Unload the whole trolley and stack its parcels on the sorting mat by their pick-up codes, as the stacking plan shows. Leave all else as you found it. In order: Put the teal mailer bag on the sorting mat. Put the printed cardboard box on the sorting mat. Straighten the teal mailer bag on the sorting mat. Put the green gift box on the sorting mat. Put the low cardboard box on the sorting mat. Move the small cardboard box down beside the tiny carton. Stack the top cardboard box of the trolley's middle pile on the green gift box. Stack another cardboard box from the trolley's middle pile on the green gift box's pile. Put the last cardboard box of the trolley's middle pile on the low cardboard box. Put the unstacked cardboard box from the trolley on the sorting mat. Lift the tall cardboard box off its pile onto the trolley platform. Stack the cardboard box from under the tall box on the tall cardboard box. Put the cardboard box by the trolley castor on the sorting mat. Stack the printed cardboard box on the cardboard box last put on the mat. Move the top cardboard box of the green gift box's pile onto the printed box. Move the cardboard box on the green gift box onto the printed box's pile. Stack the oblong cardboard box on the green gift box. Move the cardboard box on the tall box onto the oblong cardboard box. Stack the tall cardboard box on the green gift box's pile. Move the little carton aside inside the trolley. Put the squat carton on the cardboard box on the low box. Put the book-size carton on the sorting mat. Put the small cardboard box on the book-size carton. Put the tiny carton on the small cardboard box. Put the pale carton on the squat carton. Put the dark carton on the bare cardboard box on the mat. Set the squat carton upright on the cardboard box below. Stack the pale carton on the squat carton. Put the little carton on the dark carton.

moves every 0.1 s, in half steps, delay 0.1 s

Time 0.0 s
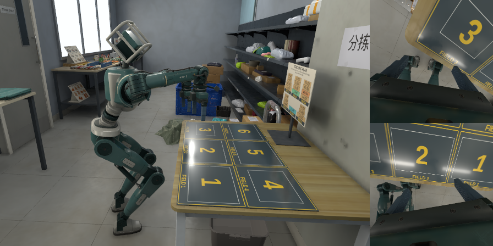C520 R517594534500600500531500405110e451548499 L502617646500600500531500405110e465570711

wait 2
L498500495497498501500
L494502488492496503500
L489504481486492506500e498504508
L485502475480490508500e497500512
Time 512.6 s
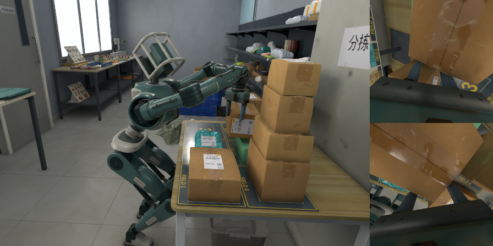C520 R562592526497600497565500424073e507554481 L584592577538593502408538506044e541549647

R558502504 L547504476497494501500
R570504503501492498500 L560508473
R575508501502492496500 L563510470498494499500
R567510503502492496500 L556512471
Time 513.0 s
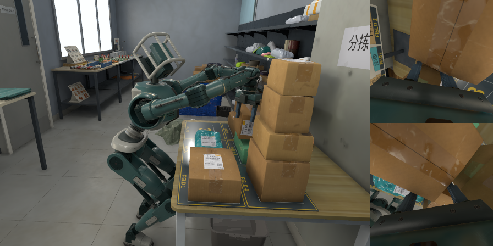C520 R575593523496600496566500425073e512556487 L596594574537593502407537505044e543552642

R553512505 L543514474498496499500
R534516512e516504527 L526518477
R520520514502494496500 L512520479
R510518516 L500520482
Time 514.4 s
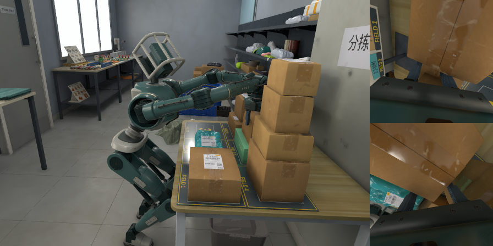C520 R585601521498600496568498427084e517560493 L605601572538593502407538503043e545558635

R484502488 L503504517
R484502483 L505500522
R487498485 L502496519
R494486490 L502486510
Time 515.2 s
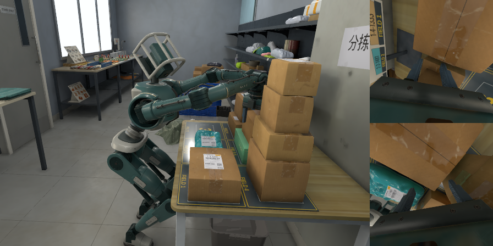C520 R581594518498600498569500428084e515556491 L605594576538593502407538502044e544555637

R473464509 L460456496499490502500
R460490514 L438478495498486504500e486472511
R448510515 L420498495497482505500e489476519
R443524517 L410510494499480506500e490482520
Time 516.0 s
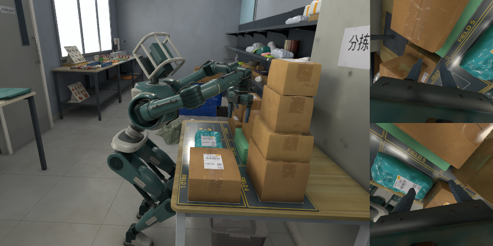C520 R563594524498600497569499428084e506556479 L577590574532594508408533480044e539546642

R447540519 L413526491499480506500
R458552513 L430540493499484506500
R469560509 L449554495497488505500
R481566507e499522488 L470564497498492504500
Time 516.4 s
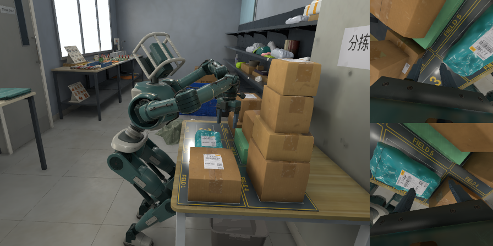C520 R551604528498600497569499428084e502559474 L558596573527596511411529466044e539545641

R492566503e502520492 L486564498
R498554499 L494552499
R500538500 L500538500
R500518500 L500520500
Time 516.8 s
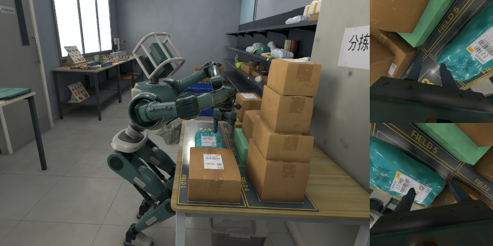C520 R549617529498600497569500428084e502564471 L554609572525596512412528462044e541549641

hold
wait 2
R500500500
hold
R497500501
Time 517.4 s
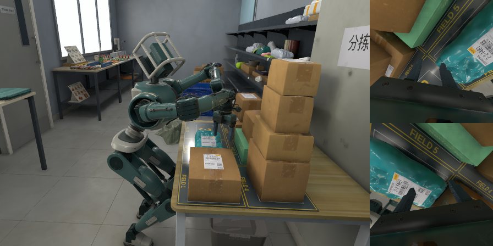C520 R549620529498600498569500428084e502565471 L554612572525596511412527462044e542550641

hold
R500500500
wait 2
B499501500
B495502505
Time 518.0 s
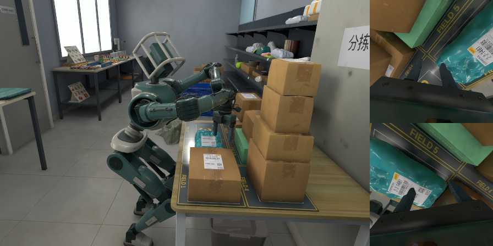C520 R549620529498600498569500428084e502565471 L554612572525596511412527462044e542550641

B487506515
B478510526
B469514536
B461517545
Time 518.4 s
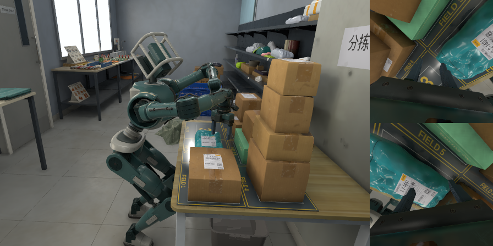C520 R545620539498600498573500432084e502565480 L548612583524596513414527457044e529550653

B454519552
B447521559
B443523564
B440524569
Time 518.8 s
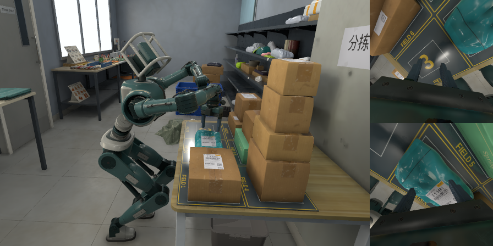C520 R534620563498600497582500443084e500565497 L531612607522596516421527446044e506550671

B439525570
B438525570
B439524570
B440523568
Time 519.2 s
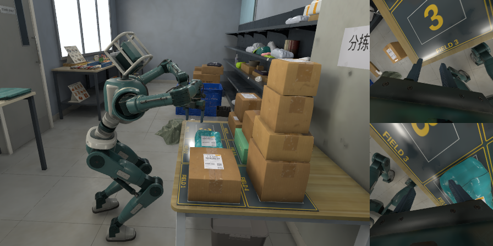C520 R509620599499600497593500464084e490565531 L495612641518596521436527428044e449550700

B444522564
B450521558
B457518550
B463516542
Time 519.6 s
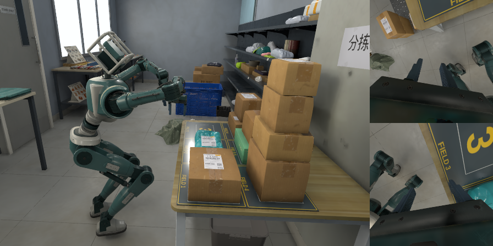C520 R483620623500600497598500482084e478565551 L462612661514596524451527417044e407550710

R500500500500500500500 B472512532
B481509523
B491505512
B499502503
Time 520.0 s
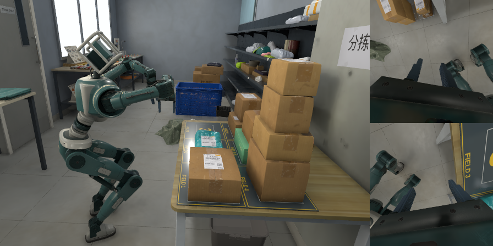C520 R469620632500600496600499491084e472565559 L444611669511596525458527413044e390550712

B506503499
B513507499
B520511500
B526514501
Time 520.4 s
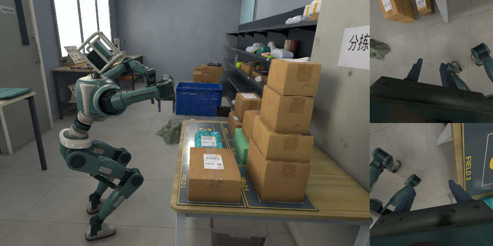C520 R471620636500600497600499491084e475565564 L447611672511596525458528413044e393550717

B532518501
B538521500
B544524500
B548526500
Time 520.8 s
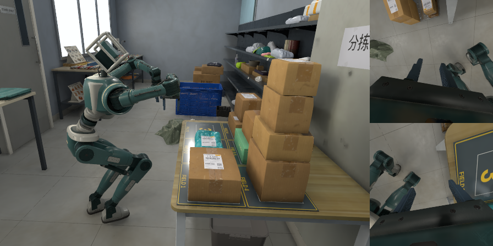C520 R480620651500600497600499491084e485565580 L455612687511596525458527413044e403550733

B552528500
B555529500
B558531500
B561533500
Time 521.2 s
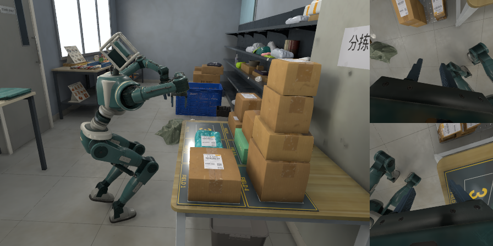C520 R492620670500600497600499491084e495565597 L467611707511596525458528413044e413550750

B562533500
B562534500
B562534499
L500500500 B561533499
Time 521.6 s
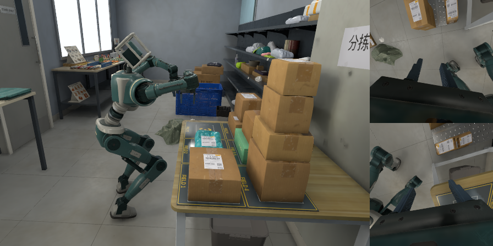C520 R508620697500600497600500491084e511565623 L483612733511596525458527413044e429550777

B560532500
B556530501
B553529500
B550527500
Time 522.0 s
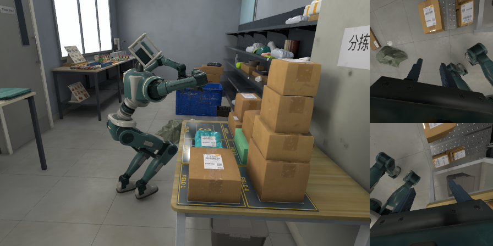C520 R525620725500600496600500491084e530565654 L500612762511596525458527413044e448550808

B547525500
B541522500
B536519500
B530516500
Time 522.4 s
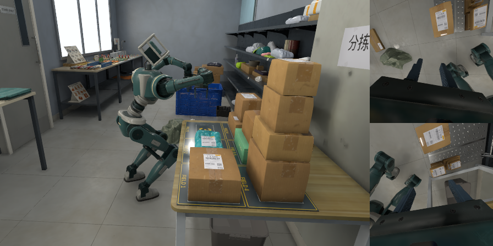C520 R536620744500600497600500491084e541565673 L512612781511596525458527413044e459550826

B523513500
B517509500
B510505500
hold
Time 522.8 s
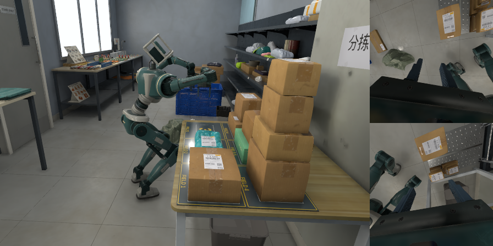C520 R542620754500600496600500491084e545565680 L517612790511596525458527413044e463550834

hold
hold
hold
R502502501500500500495 L500502500
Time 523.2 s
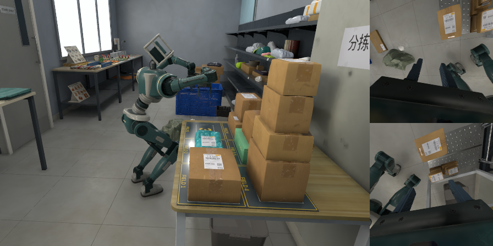C520 R542620754500600497600500491084e545565680 L517612790511596525458527413044e463550834

R507514499500496500500 L499514497500498500500
R513530500500490500494 L501532494499496502500
R523550498500484500500 L503556490497492501500
R532566498500478500500 L504576487497488501500
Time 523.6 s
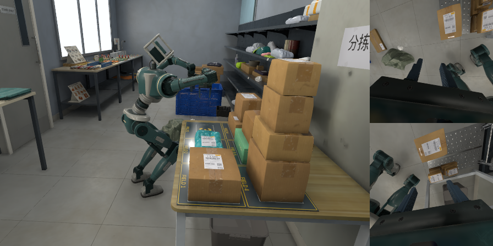C520 R543623754500600497600500495074e546567680 L517615790510596525459527413044e464552833

R540584499500474500500 L503592484497488501500e532540489
R545592499500472500500 L504600482497486501500e533546487
R546596498500470500500 L502606481496486503500e534552485
R546594498502470501500 L502604481495486502500e534556481
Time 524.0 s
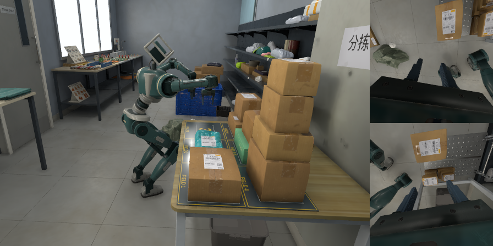C520 R553643753501600496599500517074e548578681 L518637786506597524469524408044e473564830

R545594499502470501500 L502604481496484500500e528556483
R545596499501470498500 L502604481496484500500
R545596499501470498500e500542518 L502604481497486501500
R546594498501470498500e500540522 L504604482497486501500
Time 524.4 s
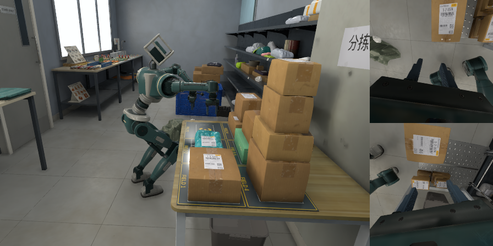C520 R562662753501600497593500536074e549586683 L519657782503598521479522405044e478574827

R547594498501470498500e498546523 L505606480495486502500
R545594499500470500500e495552529 L502604481495486502500
R539584501502474501500e493546528 L502592483497486501500
R536574499501478498500e492544530 L502582486498488499500
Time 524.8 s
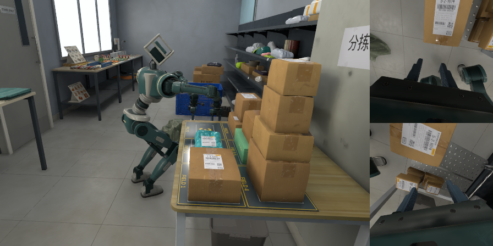C520 R572685752502600497581501559074e548599691 L520683778499598519490518402044e483593819

R529556500501482498500e492534525 L503560490498492499500
R520536501501488498500 L502540492498496499500
R509518500501494498500 L500522496
L500506500500498500500
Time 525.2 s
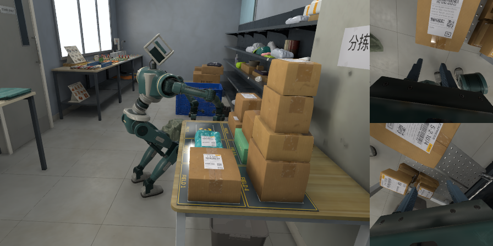C520 R578696752503600497573500568074e546604694 L520695775498598517496517402044e483600816

R500500500500500500500 L500498500
hold
hold
hold
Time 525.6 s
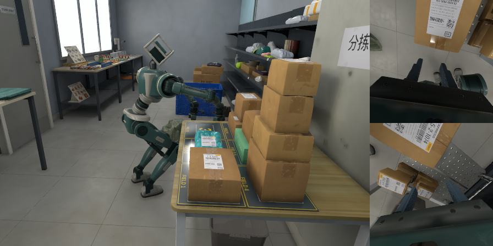C520 R578696752503600497573500568074e546604694 L520695775497598517496517402044e483600816

hold
R498512508500498500500 L500514504
R498530514 L499530506500498500500
R495552520500496500500 L498552508500496500500
R494566522500496500500 L499568506500496500500
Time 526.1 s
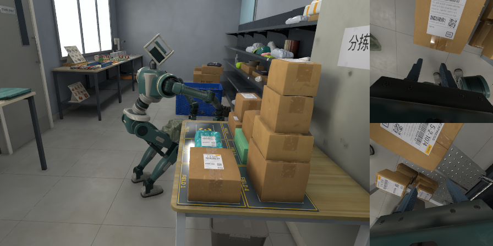C520 R577703754503600497572500569074e545609699 L520701777497598517498517402044e483605815

R494576522500496500500 L498576508500496500500e485568486
R496574518501496498500 L498574508500496500500
R497558510 L498558504e483552485
R500540504 L500540500e485542486
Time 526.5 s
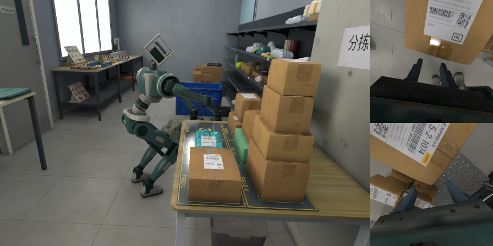C520 R576718758503600497570500571074e538620709 L520717778496598517501517401044e479618811

R492520507 L510520498e491526487
R480506515 L519508498
R475500515 L522500495
R476500513 L521498497
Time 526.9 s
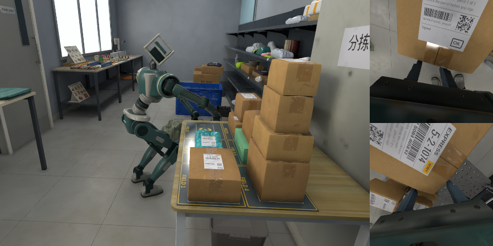C520 R572720760503600497570500571074e537622710 L523719777496598517500517401044e478622808

R479500512 L521500497
R473502516 L523500498
R470500517 L525498499
R470500517
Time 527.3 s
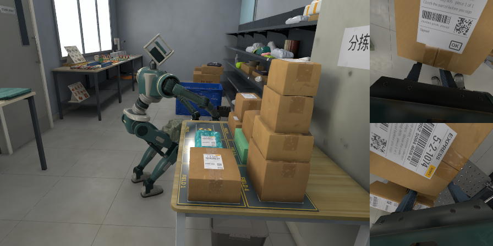C520 R573720760505600496573499569078e537621711 L524720777494598517500517402044e479623806

hold
R470502517504490506506
hold
hold
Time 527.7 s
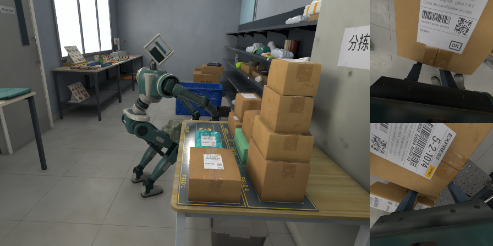C520 R573720760505600497573499568078e537621711 L524720777495598517501517402044e479623806

R471498515502490505504 L521494499
R471494515 L521490499
R471490515502490505504e508486497 L522484500
R473488514 L522480500
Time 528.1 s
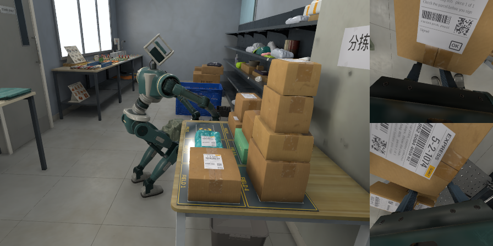C520 R573719761504600497573499568075e537621710 L524719777494598517501517402044e479623806

R472490511502490505504 L522476500
R471494510 L522478500
R472496513503490504504 L524482501
hold
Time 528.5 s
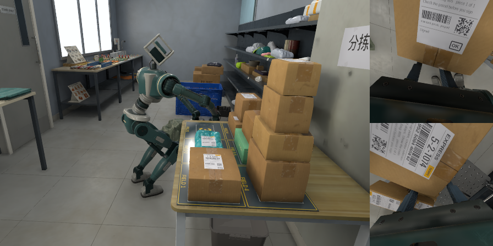C520 R573717761505600497573499569071e539618709 L523717777494598517500517401044e479621808

R472502513502490505504
hold
R470502512500492504504
hold
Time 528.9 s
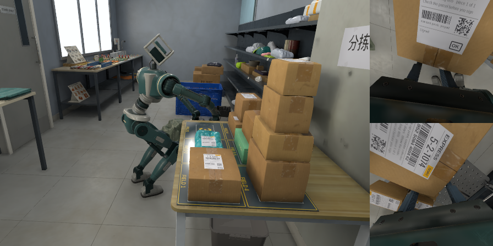C520 R573716761505600497573499569068e539618709 L523717777494598517500517401044e479621808

R468504511502492505504
hold
R470502512 L525484499
R467490513 L522474500
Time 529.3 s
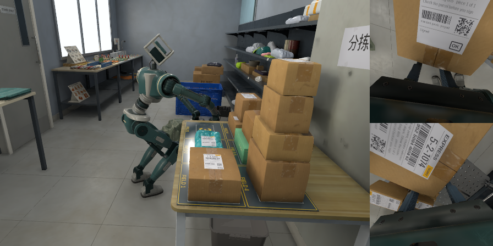C520 R573716761505600497573499569068e539618709 L523717777494598517499517401043e479621808

R463476511502494505500 L521460503501502494500
R459458511502498505500 L515440510501506494500
R453442511502502505500 L511424514501510494500e508444544
R447426508502506505500 L507412517498512495500e508430548
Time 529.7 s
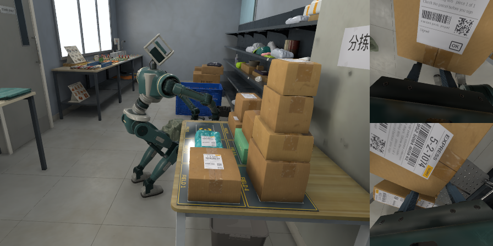C520 R571707761505600497576499565068e543612704 L521708779495598518495517402043e479614815

R441418507502510505500 L504404520498514495500
R438412508502510505500e519440469 L502398523500516496500
R439412511502510505500 L502396523500516496500
R439410511503510504500 L502398523499516493500
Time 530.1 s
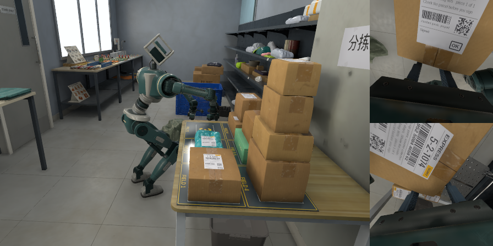C520 R565692760504600496583499556067e547602698 L518692784497598518483517403044e479603824

R438410508503512504500 L501400521498516495500
R440410509503510504500 L501400521498516495500
R442410510503510504500e504450487 L501398521498516495500e477432533
R442410510503510504500e503450490 L501400521498516495500e475430530
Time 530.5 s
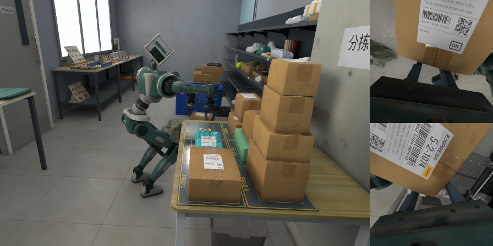C520 R556670760503600496591500542067e549589691 L513670791500598518468517407044e472587837

R442408510504510502500e500454491 L500400518498514495500
R442408510502510501500e499456493 L500400518498514495500
R444408511502510501500e497454496 L500398518498514495500
R443410512504510502500e496454500 L500400518497514496500
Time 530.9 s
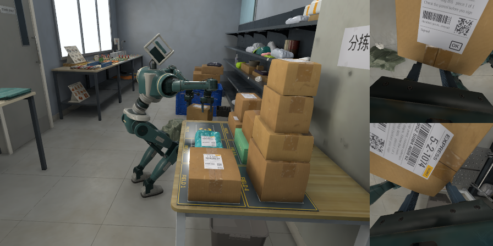C520 R548651760502600495596499529067e548580689 L510651796503598518455517412044e465574844

R445408513504510502504 L498402517497514496500
R445408513504510502500 L498402517498514495500
R447406514502510501500 L498402517498514495500
R445406513502512501500 L499402515498514495500
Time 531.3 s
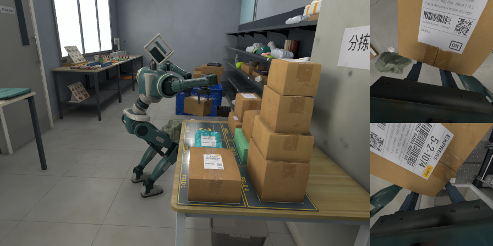C520 R539633761501600495599500517066e547571688 L507632802506598517443517419044e455565849

R447406514504512500500 L499402515499514497500
R447406514504512500500e485448513 L498402514499514497500
R448408515504512500504e481444515 L498404514497514496500
R447404517503512499500e480446519 L496404513498514495500
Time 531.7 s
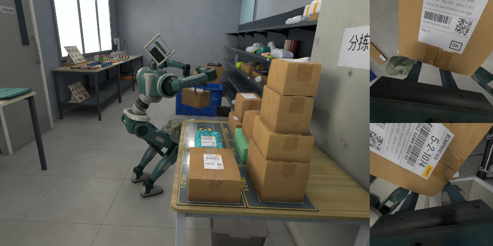C520 R530614762500600495600500503066e544561690 L504612807508598515432517428044e447558851

R450408516503512499500e479450521 L496408513497514496500
R455414516503510499500e479452521 L497414512497512496500
R461424517503508499500e480458519 L498424508499510497500
R466444515504506500504e481466515 L498440504499506497500
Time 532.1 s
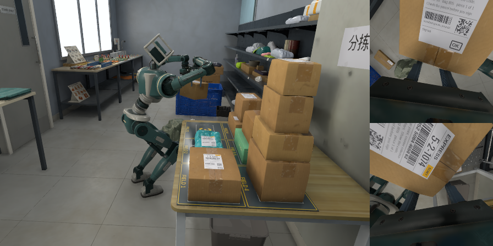C520 R523598763500600495600500493065e541553692 L503597811510598514425517436044e441555852

R474460512504504500500e486476511 L501458498499504497500
R484476510e491486509 L503476495
Re496492509
hold
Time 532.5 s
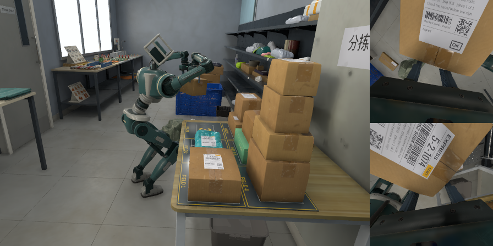C520 R520592764499600495599500488065e539549694 L502590813511598514422517439044e439552852

hold
B499499500
B496497500
B489492500
